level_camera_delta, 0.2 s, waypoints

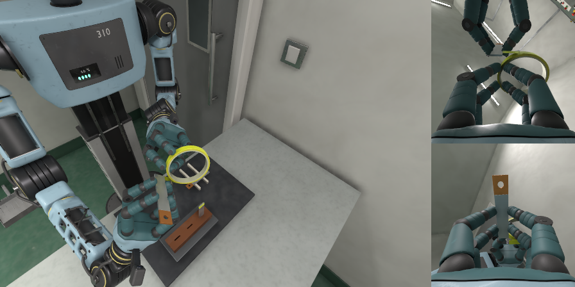R -76 335 177, 48 -79 38, 81 57 14, 14, tips 19 -16 130, 19 14 129, -19 15 130, -19 -15 130. L -64 325 244, 29 -28 -91, 82 56 9, 1, tips 19 7 130, 19 -10 130, -19 -12 132, -19 5 130. Base. Camera 730, 5 75 66, 100 -6 0

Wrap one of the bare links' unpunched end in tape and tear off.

R501500500500500501487t500516494i500472483m500471483r500530482 L502492490499501499499t501481490i498533476m498532482r498472480 B501501500
